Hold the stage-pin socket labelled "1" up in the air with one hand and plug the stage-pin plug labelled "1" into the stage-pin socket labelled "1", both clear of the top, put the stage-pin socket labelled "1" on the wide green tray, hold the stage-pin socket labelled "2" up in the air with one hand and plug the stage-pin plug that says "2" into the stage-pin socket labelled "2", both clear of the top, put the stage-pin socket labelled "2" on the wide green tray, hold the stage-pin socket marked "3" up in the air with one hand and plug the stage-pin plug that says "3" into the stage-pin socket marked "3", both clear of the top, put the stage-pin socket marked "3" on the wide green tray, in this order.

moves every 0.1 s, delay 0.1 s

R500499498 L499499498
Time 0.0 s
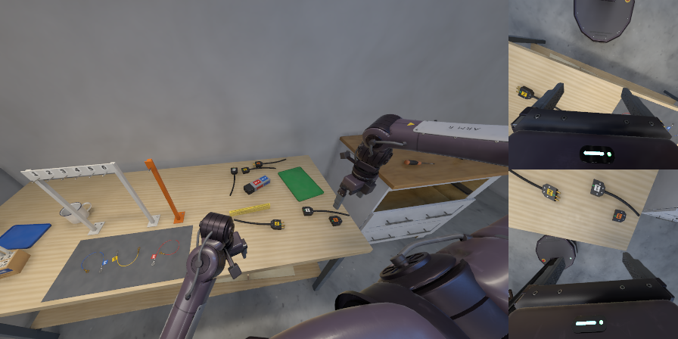C540 R588624352500600500590500544110e613527288 L478648307500600500410500456110e452626226 E474540

B503497501
L500500499 B512489503
B523479506
L501501504 B532470509
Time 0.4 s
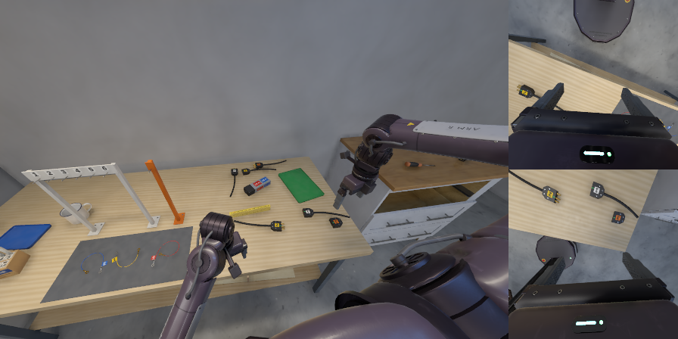C540 R588623354500600500590500544110e613528289 L479648308500600501410500456110e452627228 E474540

B538465511
B541462511
B540464510
B534470509
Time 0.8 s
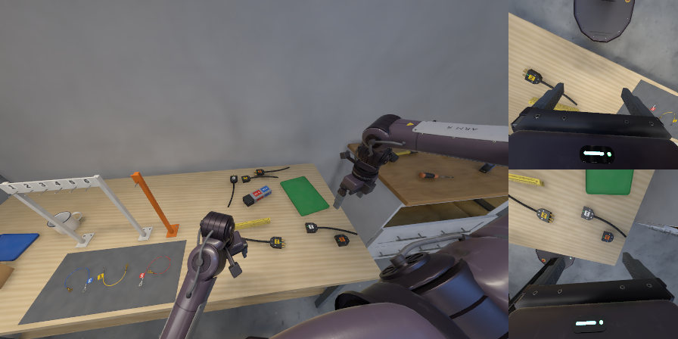C540 R588624353500600499590501544110e612528284 L478648307500600500410499456110e451626223 E474540

B524478507
B513487504
hold
hold
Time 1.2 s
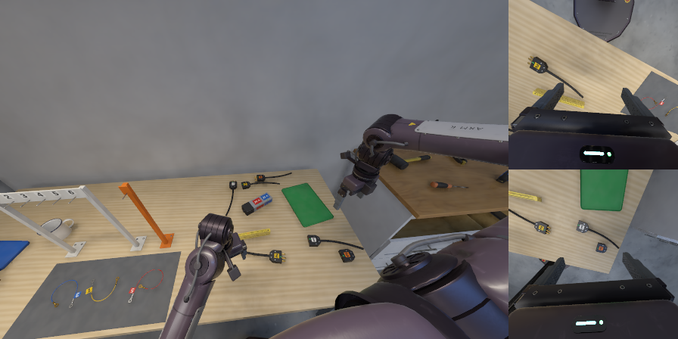C541 R587624351500600499590500544110e613526284 L478648305500600500410500456110e451626223 E474540

hold
hold
hold
hold
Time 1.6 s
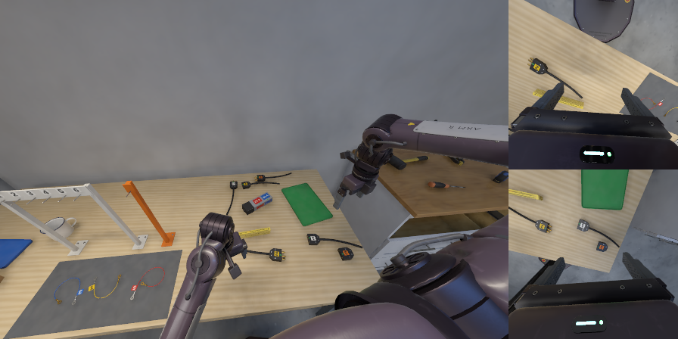C540 R588624353500600500590500544110e613527288 L478648307500600500410500456110e452626227 E474540

hold
hold
hold
R499498497
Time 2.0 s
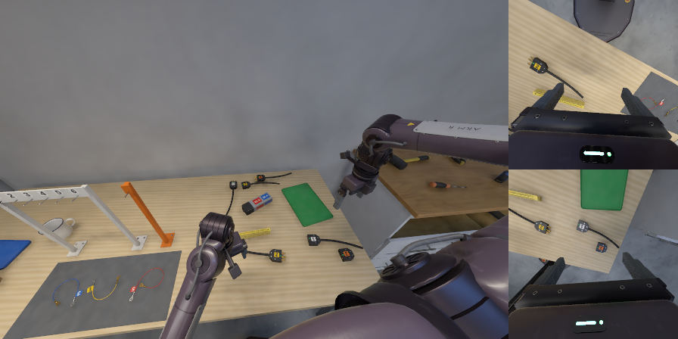C540 R588624352500600500590500544110e613527287 L478648306500600500410500456110e451626226 E474540

R499504499500498501466
R498513500500493504500
R496523499501487507500
R494530499502483509500
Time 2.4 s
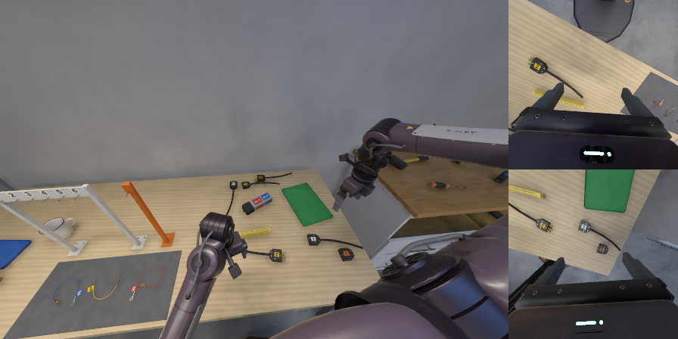C540 R587628353496600500586504551110e613528288 L478648307500600500410500456110e452626227 E474540

R492534499503481511500
R492537498504479512500
R492538499505479512500
R492538499506479512500
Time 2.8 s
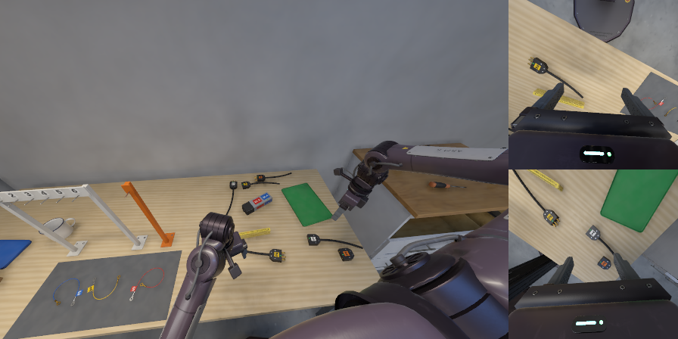C540 R584644353479598500565514575076e615534290 L478648307500600500410500456110e452626227 E474540

R492538499507479512500
R492538499508479512500
R493538499509480512500
R493538499510481512500
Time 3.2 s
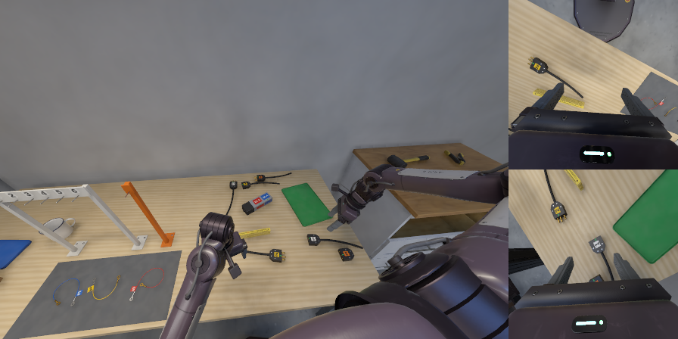C540 R580664353459591500531514594076e615550294 L478648307500600500410500456110e452626226 E474540

R493535499510482511500
R493531499510484509500
R494525499508487508500
R496517499506491505500
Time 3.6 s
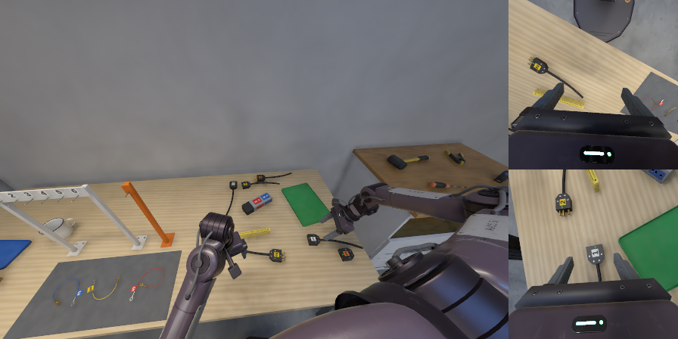C540 R578677353446584500507505600076e614564294 L478648307500600500410500456110e451626226 E474540

R497508499504495503500
R499502498
hold
hold
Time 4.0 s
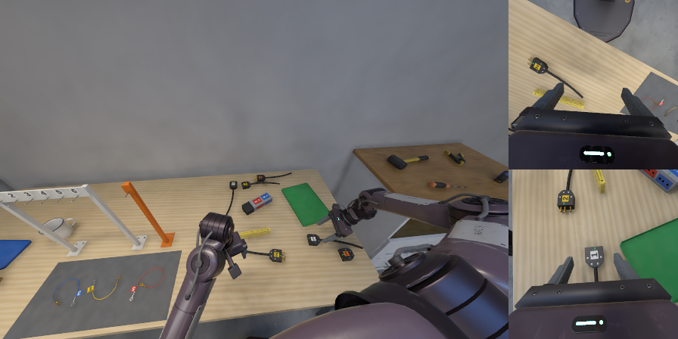C540 R577681353443582500501501600076e612571295 L478648307500600500410500456110e452626226 E474540

hold
hold
R499498498
R499497497
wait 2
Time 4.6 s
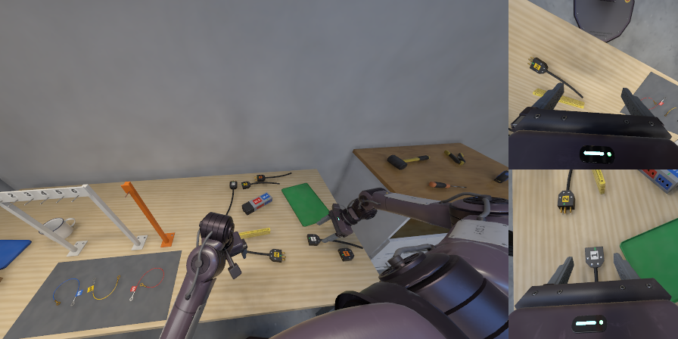C540 R577680353443582500501501600076e612570295 L478648307500600500410500456110e452626226 E474540

hold
R497508498
R494517498
R491523498501500500500
R491526499
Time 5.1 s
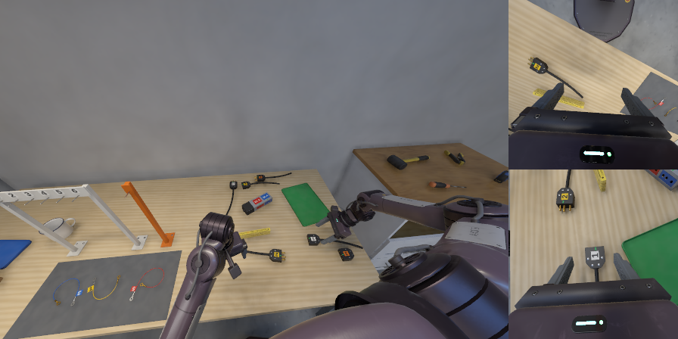C540 R575686353443582500501501600076e610577296 L478648307500600500410500456110e452626226 E474540

R491526499
R492521499
R495515498
R497509498
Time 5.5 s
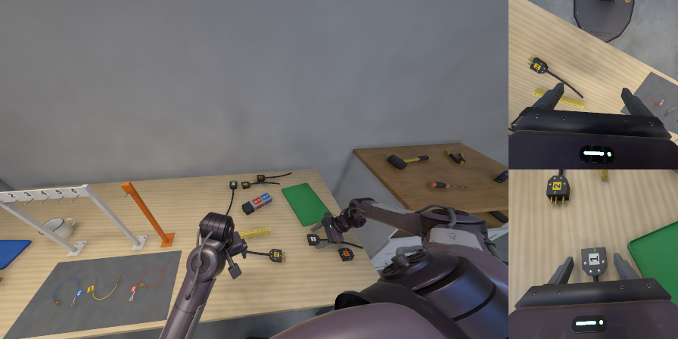C540 R572696353443582500501500600076e605584297 L478648307500600500410500456110e452626226 E474540

R498504498
hold
hold
R499498499500500500460
R499498499500500500460
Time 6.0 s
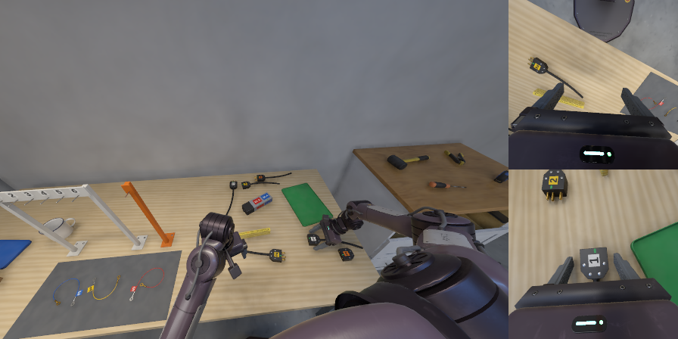C540 R571699353443582500501500600076e603586298 L478648307500600500410500456110e452626226 E474540

R499498498501500500460
hold
R500499498500500500460
R500499498500500500460
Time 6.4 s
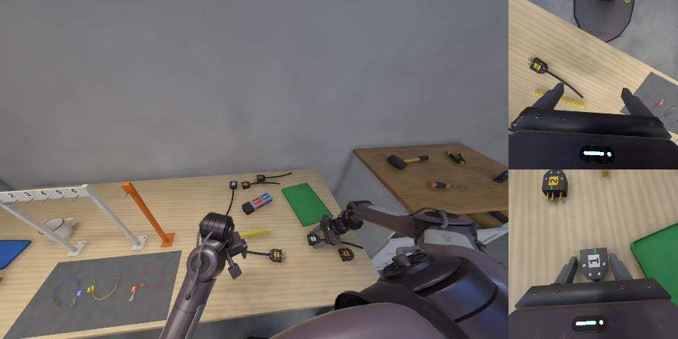C540 R571699353443582501501499600053e604586298 L478648307500600500410500456110e452626226 E474540

R500499498500500500490
R500499498500500500490
R500499498500500500490
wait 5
R499488499
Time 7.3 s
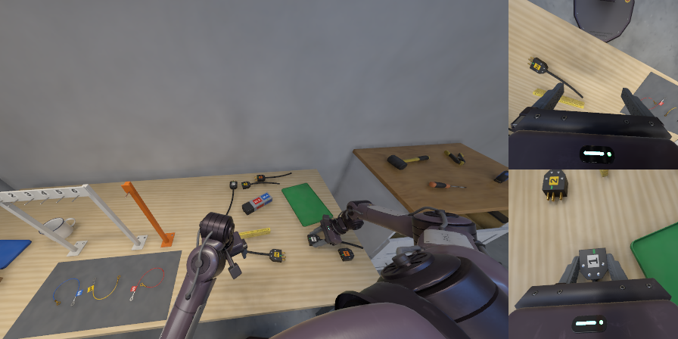C540 R572698353443582501501500600050e604586298 L478648307500600500410500456110e452626226 E474540

R499475499
R500463498
R499456497
R498453498500499500500
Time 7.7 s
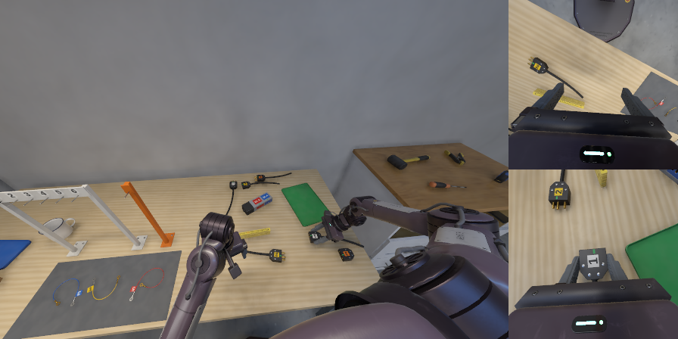C540 R571689353443582501501500600050e609578295 L478648306500600500410500456110e451626226 E474540

R495453499
R487459500500496500500
R478467500500493500500
R467476502500491500500
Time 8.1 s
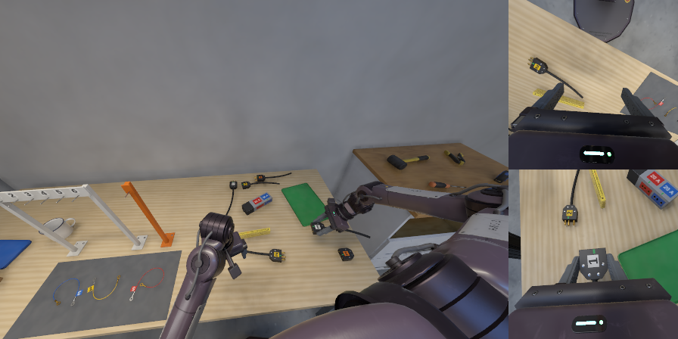C540 R569670354443582499498499600050e614562295 L478648307500600500410500456110e451626227 E474540

R460484502500489500500
R457488502500488500500
R460489502500488500500
R469492501500490500500
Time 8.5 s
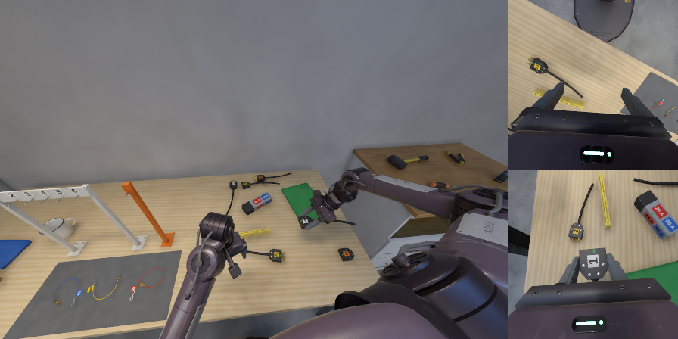C540 R553662355444582490482499598050e611569298 L478648307500600500410500456110e452626226 E474540

R478494499500493500500
R489496499
R497498498
hold
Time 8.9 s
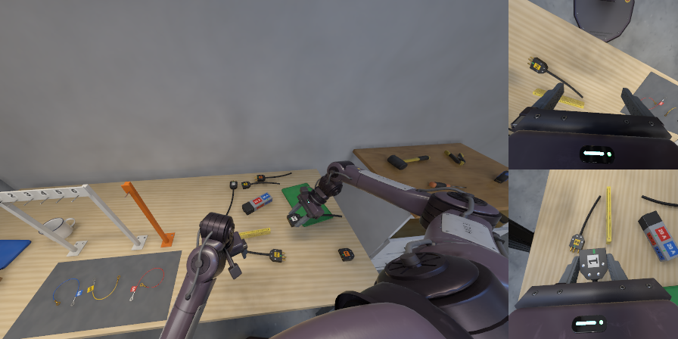C540 R543660356445582484471500596050e606575302 L478648306500600500410500456110e452626226 E474540

hold
hold
R499489499
R499480499
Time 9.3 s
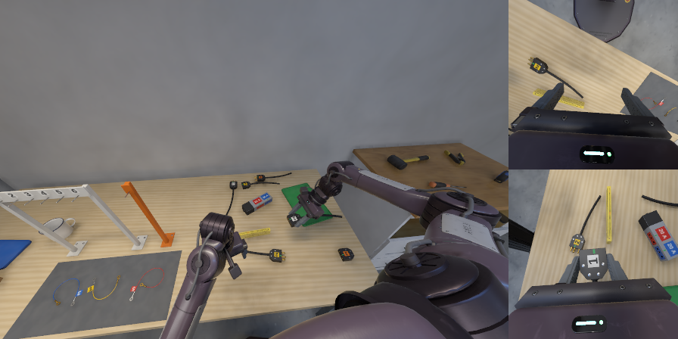C540 R543660356445582484472500596050e606575302 L478648306500600500410500456110e452626226 E474540

R500476498
R500477497
R500486498
hold
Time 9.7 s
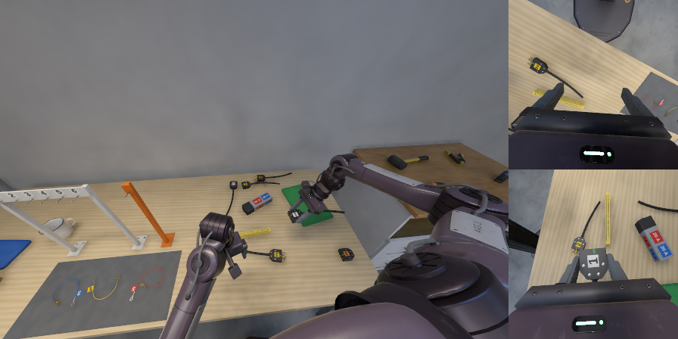C540 R543651356445582484472499596050e608571301 L478648306500600500410500456110e452626226 E474540

hold
hold
R500498498
B501499495
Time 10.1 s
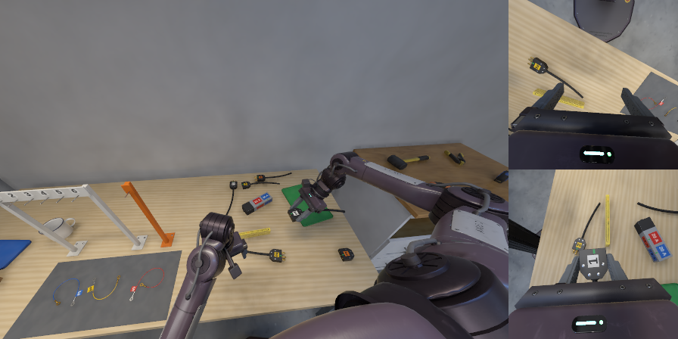C540 R543650356445582484472500596050e608570301 L478648306500600500410500456110e452626226 E474540

B502497485
B504495474
B506493464
B507491455
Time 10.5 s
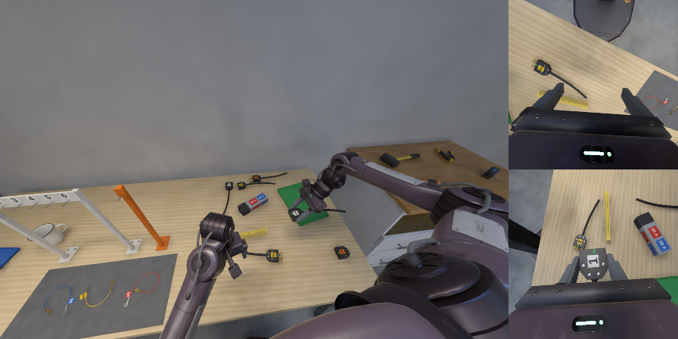C540 R543650356445582484472499596050e609570301 L479648307500600500410500456110e452626227 E474540

B508490447
B509488440
B510487433
B511486428
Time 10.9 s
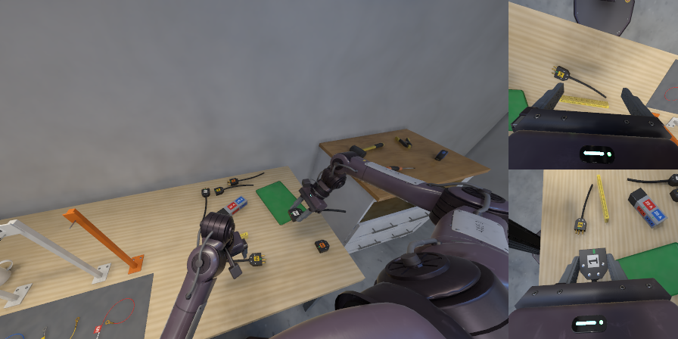C540 R543650356445582484472500596050e609570301 L479648307500600500410500456110e452626226 E474540

B511485425
B511485423
B511485422
B512485423
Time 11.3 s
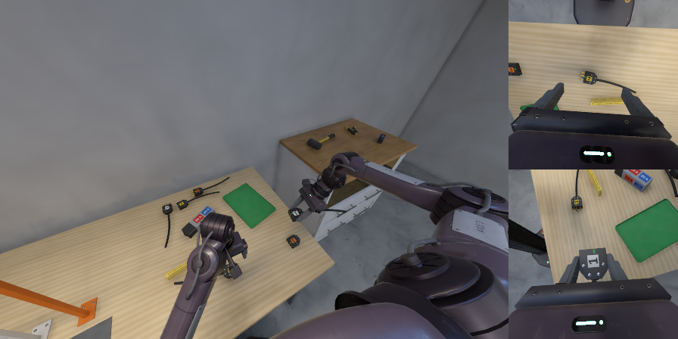C540 R543650356445582484472500596050e609570300 L479648306500600500410500456110e452626226 E474540

B511485425
B510486429
B510487434
B509488441
